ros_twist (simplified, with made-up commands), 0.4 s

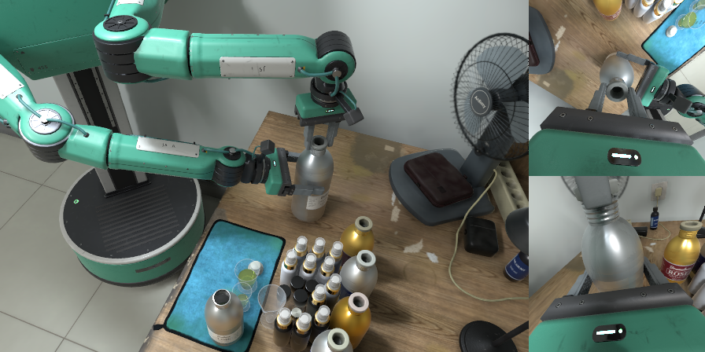R 629 434 141, 32 92 -24, 94 -33 0, 86. L 627 432 251, 0 0 -100, -20 -98 0, 38. Camera 1126 51 851, -58 29 -76, 43 90 2

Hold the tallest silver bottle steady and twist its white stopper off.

right_twist: {linear: {x: 0.000, y: 0.000, z: 0.000}, angular: {x: 0.00, y: 0.00, z: -0.01}}
right_gripper: {position: 0.076}
left_twist: {linear: {x: 0.000, y: -0.001, z: 0.001}, angular: {x: -0.01, y: 0.00, z: 1.96}}
left_gripper: {position: 0.000}
